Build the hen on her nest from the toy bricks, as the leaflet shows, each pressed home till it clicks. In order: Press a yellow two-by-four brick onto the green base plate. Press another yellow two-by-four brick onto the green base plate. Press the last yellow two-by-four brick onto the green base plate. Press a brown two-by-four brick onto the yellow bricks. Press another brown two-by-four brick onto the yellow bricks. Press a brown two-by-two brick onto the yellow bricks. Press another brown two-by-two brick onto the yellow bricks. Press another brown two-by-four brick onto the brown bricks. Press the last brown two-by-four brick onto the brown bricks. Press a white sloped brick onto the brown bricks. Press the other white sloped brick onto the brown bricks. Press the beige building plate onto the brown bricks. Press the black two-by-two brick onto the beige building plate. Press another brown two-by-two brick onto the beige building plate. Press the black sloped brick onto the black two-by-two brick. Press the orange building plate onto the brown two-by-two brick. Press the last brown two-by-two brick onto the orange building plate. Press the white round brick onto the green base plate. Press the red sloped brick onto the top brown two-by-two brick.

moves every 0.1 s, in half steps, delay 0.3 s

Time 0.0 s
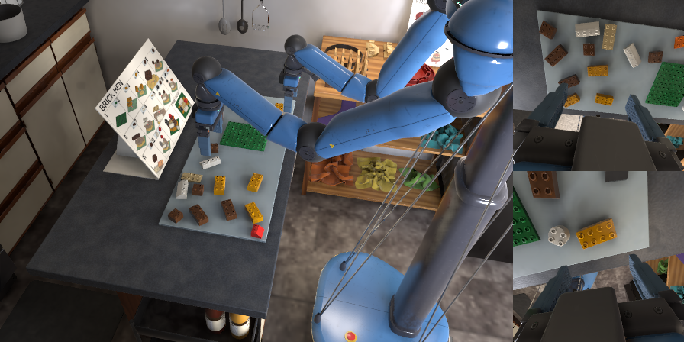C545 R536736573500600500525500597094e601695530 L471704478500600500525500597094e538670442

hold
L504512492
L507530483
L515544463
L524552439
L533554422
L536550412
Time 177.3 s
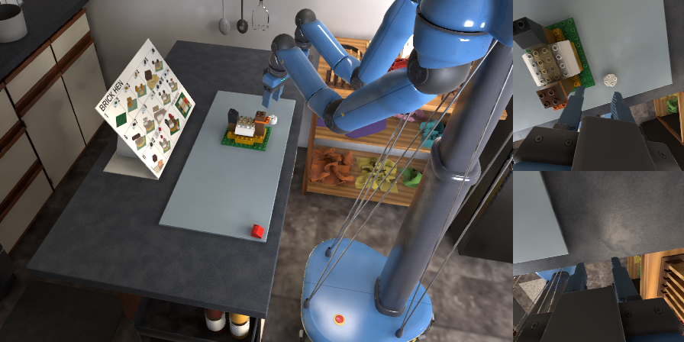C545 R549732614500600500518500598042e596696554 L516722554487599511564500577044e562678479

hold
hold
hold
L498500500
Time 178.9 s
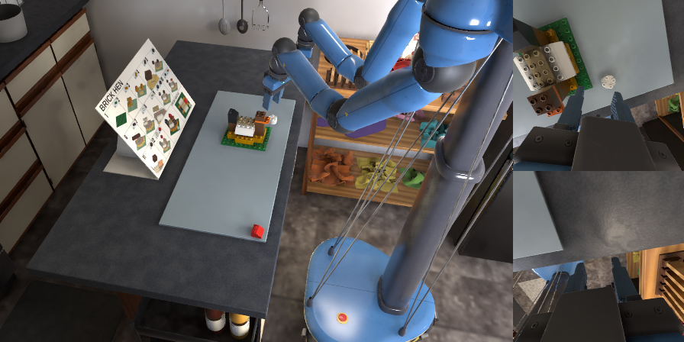C545 R550732615500600500518499598042e598696554 L517729556486598513569500573044e565679479

L506524507
L502508501
hold
hold
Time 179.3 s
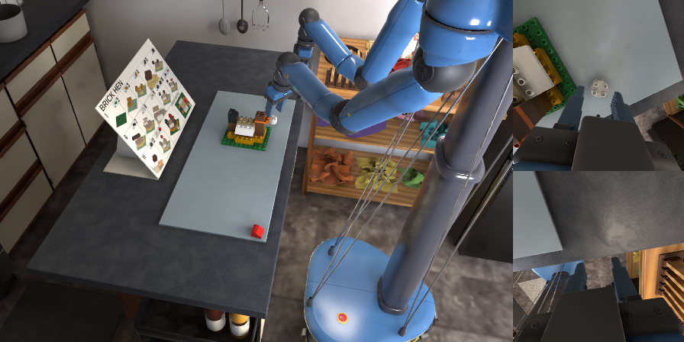C545 R550732615500600500518499598042e598696554 L520740560485597518576500564044e566680479

L500518502
L499536502
L498532500
L500520500
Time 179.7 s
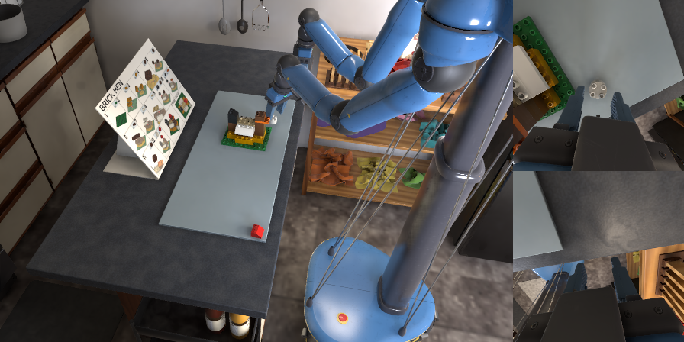C545 R550732615500600500518499598042e598696554 L520741561485597518576500565044e566679480

L500510500
hold
hold
L502498500500500502460
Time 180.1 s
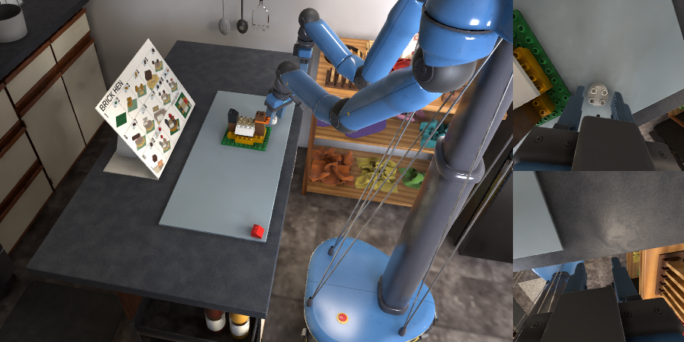C545 R550732615500600500518499598042e598696554 L520747561485597518576500565044e566679480

L500500500500500500460
L500500500500500500460
hold
L502500500500500500461
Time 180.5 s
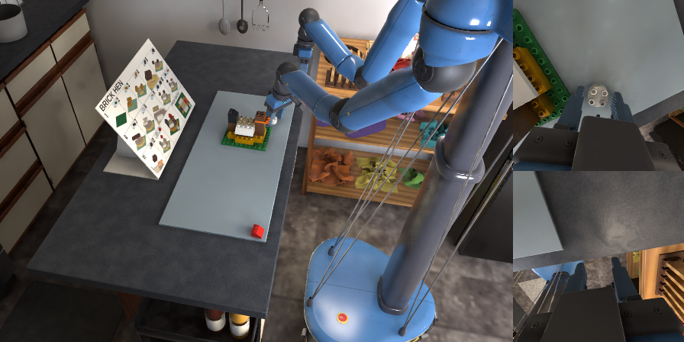C545 R550732615500600500518499598042e598696554 L520747561485597518576500565044e566679480

hold
L500494500
L500468500
L499440496500502500500
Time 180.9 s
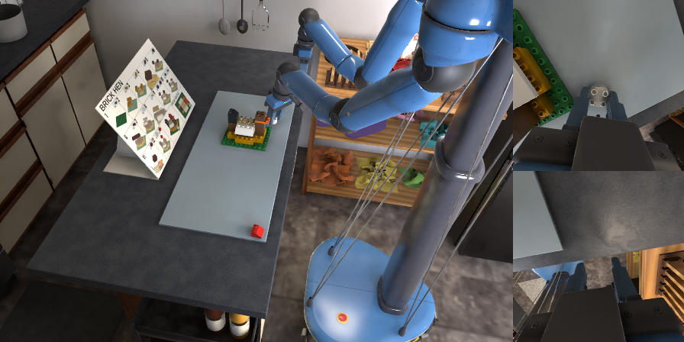C545 R550732615500600500518499598042e598696554 L520747561485597518576500565030e566679480

L499426480500512500500
L498422459500524500500
L503424446500532500500
L511432437498536500500
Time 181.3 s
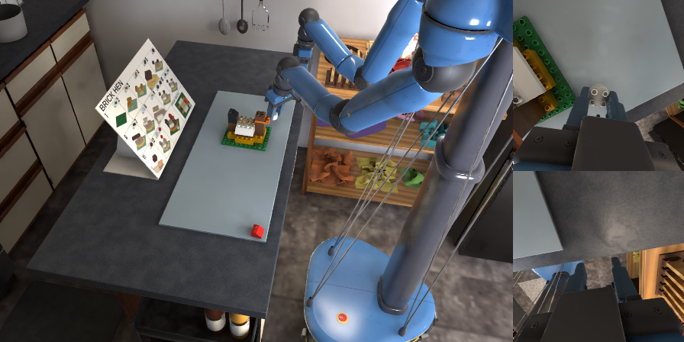C545 R550732615500600500518500598042e598696554 L520738560485597519578500563030e567681478

L518454433498538500500
L522478434498538499500
L524500434498538499500
L520512433500538500500
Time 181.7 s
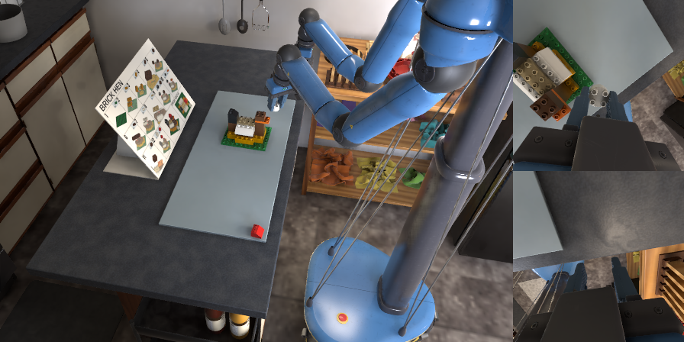C545 R550732615500600500518500598042e598696554 L521722548489597522591500542030e568687468

L508518436500538500500
L494520444500536498500
L467522453498536499500
L442526461498536500500
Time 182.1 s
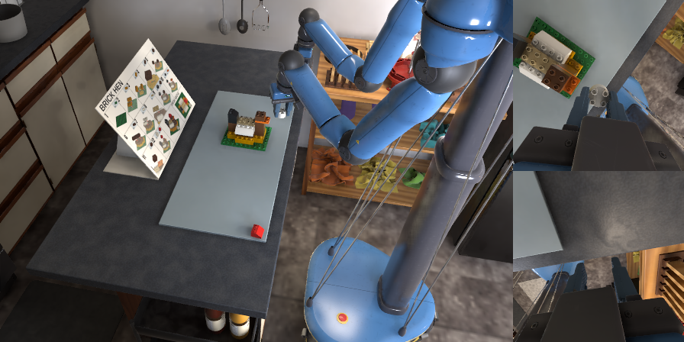C545 R550732615500600500518500598042e598696554 L525723532497597524599500511030e572692457

L426528478500530500500
L425530488500522500500
L451536496500512502500
L483542498
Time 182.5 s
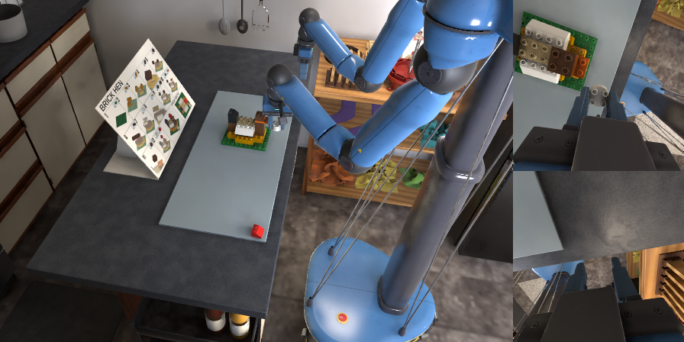C545 R550732615500600501518499598042e598696554 L517728524503597524599500487030e567691455

L502544500
L504542499
L502534500
L500522500
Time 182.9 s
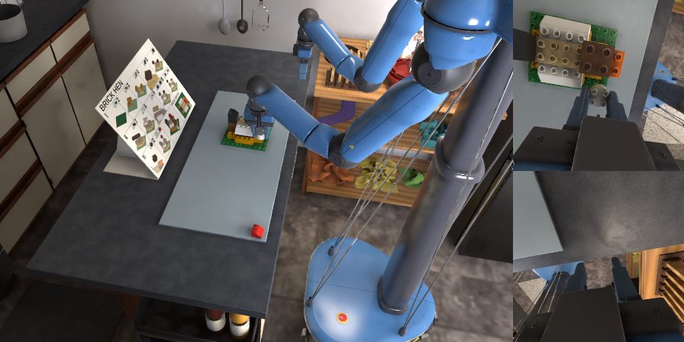C545 R550732615500600500518499598042e598696554 L508737523505597523598500480030e564690456

L500510500
L500502500
hold
hold
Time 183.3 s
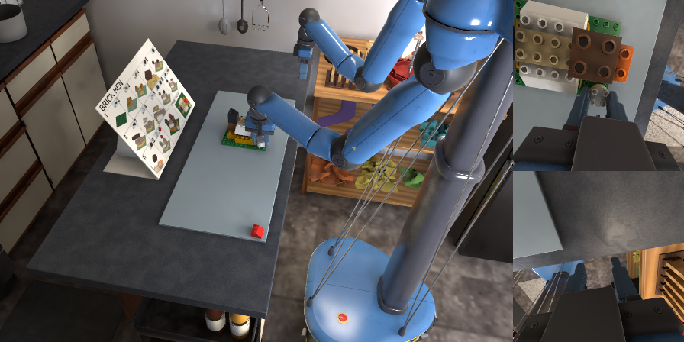C545 R550732615500600500518499598042e598696554 L508743523505597524598500480030e564691456

hold
L500500500
hold
L502502501500502500500
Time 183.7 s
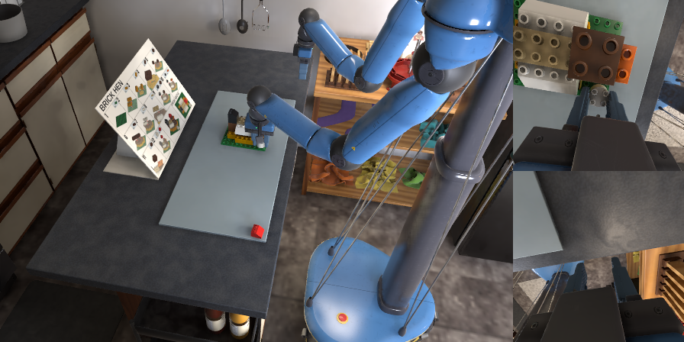C545 R550732615500600500518499598042e598696554 L508743523505597524598500480030e564691456

L503504503
L502506501
L502510500
L500514500
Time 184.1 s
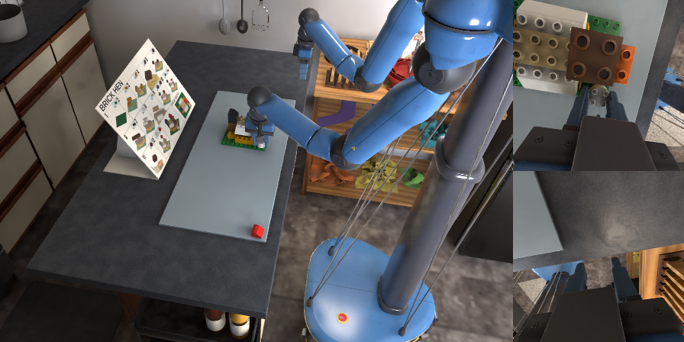C545 R550732615500600500518499598042e598696554 L508744524505597524598500479030e564690456

L500518500
L500524500
L500524500
hold
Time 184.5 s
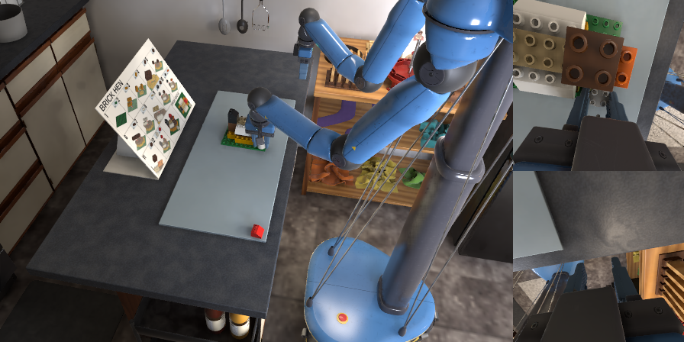C545 R551732615500600501518499598042e598696554 L509746524505597524598500479030e564690456

L500516498
L500502498
L500496498
L500494500
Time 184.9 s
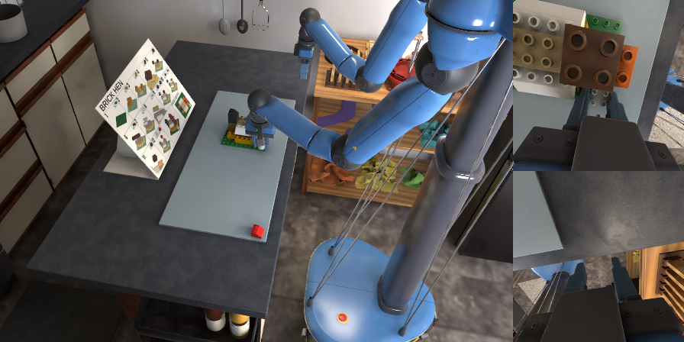C545 R551732614500600501518499598042e598696554 L509746524505597525598500479030e564690456

hold
L502496500
hold
hold
